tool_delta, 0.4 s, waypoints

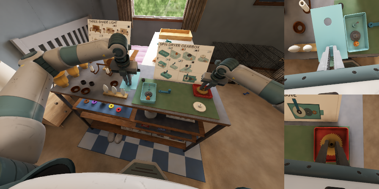R 463 510 513, 13 93 35, 94 0 -35, 23. L -85 404 458, 3 97 25, 99 0 -13, 11. Base. Camera 561, 0 75 66, 100 0 0

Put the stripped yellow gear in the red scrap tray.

R495500512500500500523 L500500500500500500489 B500500500
